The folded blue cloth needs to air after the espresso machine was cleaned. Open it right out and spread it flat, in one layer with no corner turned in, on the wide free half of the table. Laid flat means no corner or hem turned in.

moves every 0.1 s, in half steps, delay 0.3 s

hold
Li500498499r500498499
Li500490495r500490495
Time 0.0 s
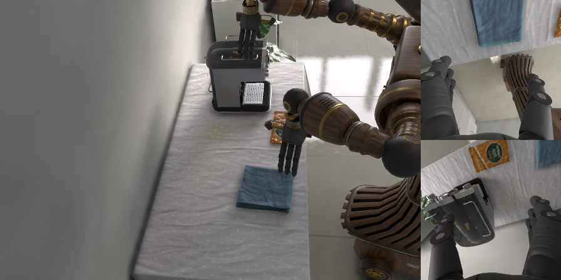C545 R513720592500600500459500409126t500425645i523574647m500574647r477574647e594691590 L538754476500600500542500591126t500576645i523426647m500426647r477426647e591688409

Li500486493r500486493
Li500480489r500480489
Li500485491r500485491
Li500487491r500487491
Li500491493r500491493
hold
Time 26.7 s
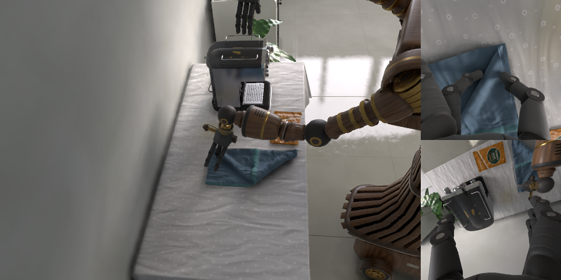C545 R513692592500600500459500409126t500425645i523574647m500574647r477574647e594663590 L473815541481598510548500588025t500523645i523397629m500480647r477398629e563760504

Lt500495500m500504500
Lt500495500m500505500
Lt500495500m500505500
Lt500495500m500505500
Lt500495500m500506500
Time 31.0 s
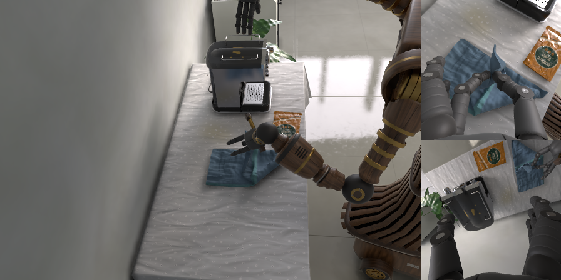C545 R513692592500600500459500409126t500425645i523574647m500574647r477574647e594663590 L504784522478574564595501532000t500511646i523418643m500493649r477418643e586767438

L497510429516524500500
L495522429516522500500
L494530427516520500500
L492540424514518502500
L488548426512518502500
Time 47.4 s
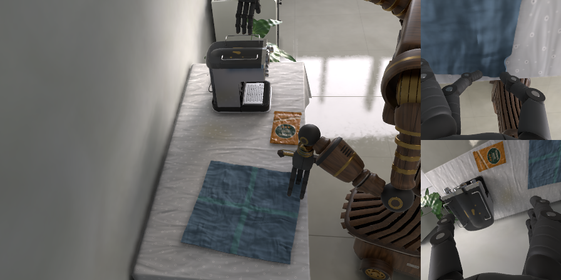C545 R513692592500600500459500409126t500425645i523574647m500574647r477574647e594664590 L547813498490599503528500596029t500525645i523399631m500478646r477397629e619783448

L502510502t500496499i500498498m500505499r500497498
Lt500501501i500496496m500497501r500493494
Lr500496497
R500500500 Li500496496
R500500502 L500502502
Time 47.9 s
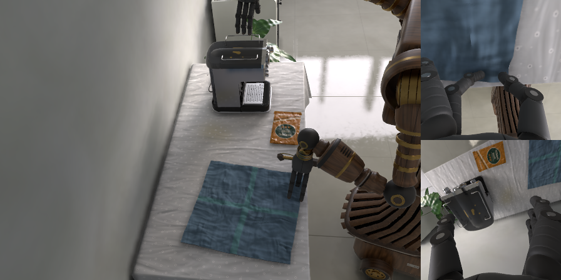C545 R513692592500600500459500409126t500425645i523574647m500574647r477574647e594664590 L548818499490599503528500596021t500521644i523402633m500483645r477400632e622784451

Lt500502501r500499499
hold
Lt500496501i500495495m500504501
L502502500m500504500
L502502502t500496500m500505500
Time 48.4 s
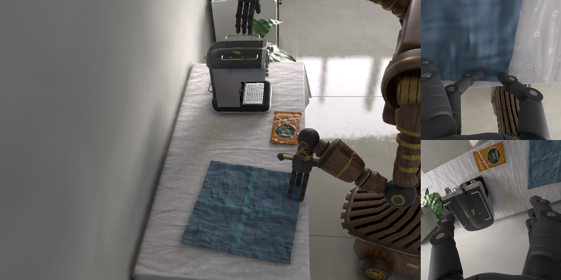C545 R513692592500600500458500409126t500425645i523574647m500574647r477574647e594663590 L548817499489599503528500596024t500521644i523403634m500480646r477399630e622784451

Lt500495500m500506500
L502502500t500499499m500502499
L502502502t500495499i500497497m500507498r500501500
L502502502t500494498i500501500m500508497r500504503
R500500500 Li500503502r500506505
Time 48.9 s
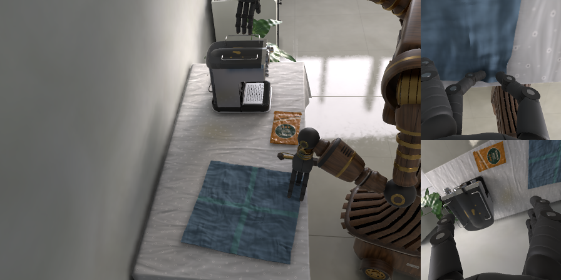C545 R513692592500600500459500409126t500425645i523574647m500574647r477574647e594663590 L548817500489599503528500596014t500516645i523402633m500485647r477399630e622784452

Li500503502r500504503
L502500498i500501501m500503499r500502502
Lt500498500r500501501
R502498500 L500500500i500498499
R496502499 L498500500r500501500
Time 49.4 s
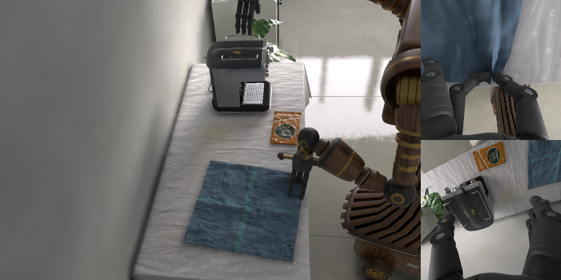C545 R513692592500600500458500409126t500425645i523574647m500574647r477574647e595662590 L548818500490599503528500596002t500511643i523410639m500492644r477408638e622785453

R496502499 Lm500503499
Lt500498500
hold
hold
L499500504t500499500i500499499m500502500r500494496
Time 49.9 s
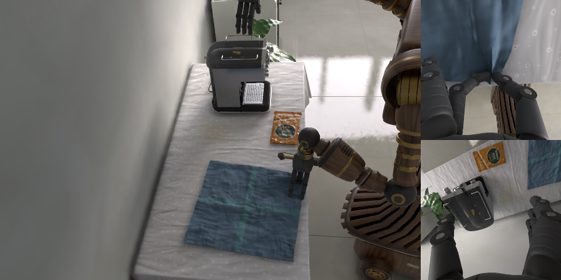C545 R513692592500600500459500409126t500425645i523574647m500574647r477574647e594664590 L548818500490599503528500596001t500511643i523408638m500492645r477412641e622785453

R500500502 L499502508500498500500t500503501i500495496m500498501
L499502510t500507501i500490492m500493501r500487490
L501500510500496500500m500493501r500490493
L500502512500496500500t500512501i500493494m500490501
L498502512500496500500m500495501
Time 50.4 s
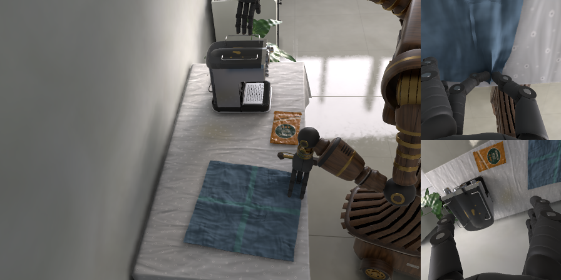C545 R513692592500600500459500409126t500425645i523574647m500574647r477574647e594663590 L548818501489599503527500596003t500511644i523406636m500491645r477410639e623786455

L498502512500496500500t500513501m500493500r500494495
L499502510500496500500t500512501m500494500
L501502508500496500500t500511501m500494500
L501502506m500495501
L499502506498498500500t500505501m500498501
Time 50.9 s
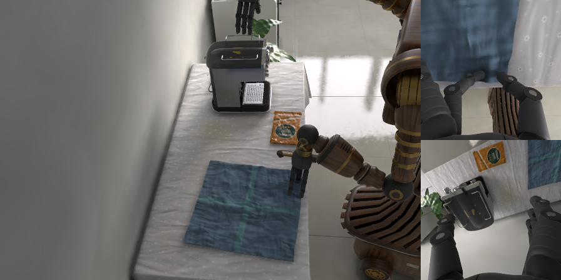C545 R513692592500600500459500409126t500425645i523574647m500574647r477574647e594663590 L548818504489599503524500597024t500522644i523397629m500480646r477400631e623787461

R500500502 Lt500496500i500502502m500506499r500501501
Lt500493499i500506505m500509498r500505504
L500502500r500507506
L500502498500500500500t500495499i500506505r500507505
Lt500497500i500506505m500502500r500506505
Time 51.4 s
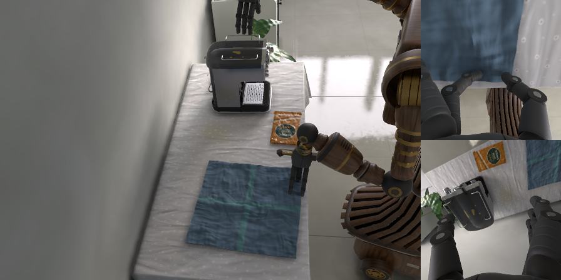C545 R513692592500600500458500409126t500425645i523574647m500574647r477574647e594662590 L548817506489599502522500598030t500527644i523398630m500480646r477398630e624788464

Lt500502501i500495495m500492502r500494495
Lt500504502
L502496498500500502500i500493494r500494495
L502490498501500504500t500506502i500493494m500495501r500497497
L498480500503500508500t500505501i500496496
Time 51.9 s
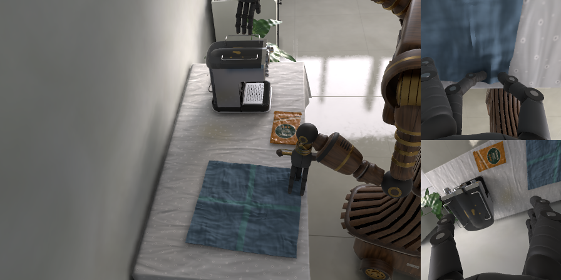C545 R513692592500600500458500409126t500425645i523574647m500574647r477574647e594662590 L547818506489599502522500598022t500521644i523403634m500482646r477402633e624788463

R500498500 L496468501502500512500t500505500i500498498m500496500
L496452503504500517500m500496500r500497497
L489438507505500521500
R500498498e500502500 L477428507505502525500t500503500m500496500
Re502494498 L466424510505504525500t500503500m500496500
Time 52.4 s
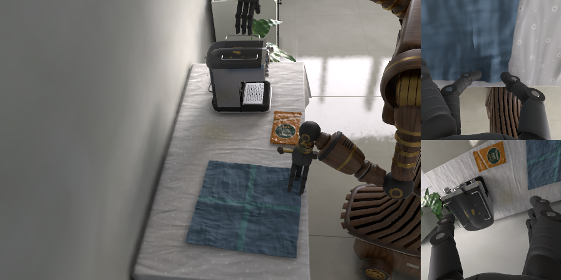C545 R513692592500600500458500409126t500425645i523574647m500574647r477574647e594663590 L547812506482598504522500598035t500528645i523398629m500475647r477400632e625787461

L458422513505502525500t500505500m500494500
L455424516505502523500t500503500m500497500
L455432518506502519500t500505500m500495500
Re500502500 L457446517504502515500m500497500
L464460515503502510500t500504500m500496500
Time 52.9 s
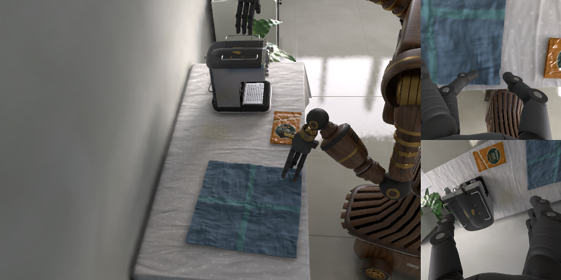C545 R513692592500600500459500409126t500425645i523574647m500574647r477574647e594663590 L538792509460591509524501597046t500532645i523397629m500469647r477400631e617787463

R500500502 L472472512
L485484508502500502500
hold
hold
hold
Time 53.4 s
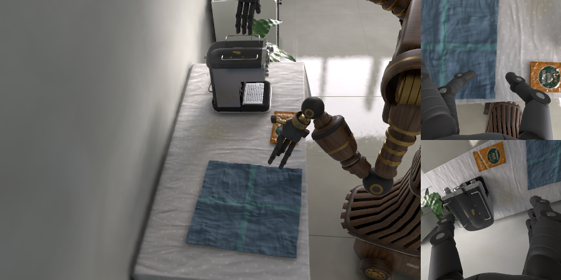C545 R513692592500600500459500409126t500425645i523574647m500574647r477574647e594664590 L528780513452587512525500597054t500536645i523397629m500465647r477400631e607787467

R502500500e504486499 L502500500
Re504488499
L500500502
hold
hold
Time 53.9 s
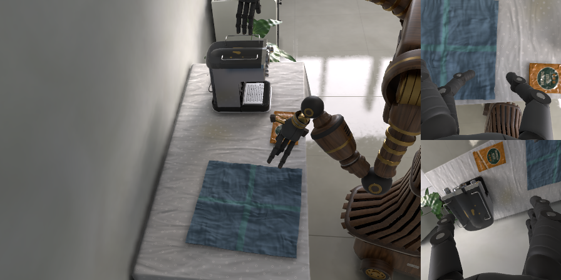C545 R513692592500600500459500409126t500425645i523574647m500574647r477574647e594662590 L528780513452587513525500597055t500537645i523397629m500464647r477400631e608787467

R500498498
Re500500500
hold
hold
hold
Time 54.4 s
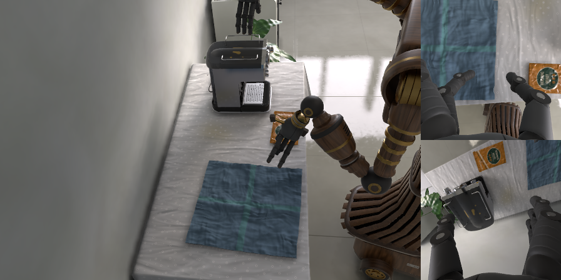C545 R513692592500600500459500409126t500425645i523574647m500574647r477574647e594663590 L528780513452587513525500597055t500537645i523397629m500464647r477400631e608787467

R502498498 L502498498
hold
hold
hold
R502498498
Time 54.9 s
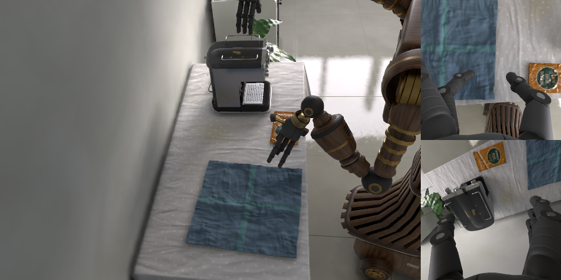C545 R514692592500600500459500409126t500425645i523574647m500574647r477574647e594663590 L529780513452587513525500597055t500537645i523397629m500464647r477400631e608786467

hold
hold
L500500500
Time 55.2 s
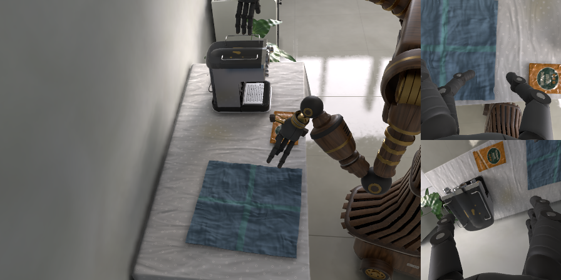C545 R513692592500600500459500409126t500425645i523574647m500574647r477574647e594663590 L528780513452587513525500597055t500537645i523397629m500464647r477400631e608786467

R500500502
hold
hold
hold
hold
hold
hold
R499500504
done
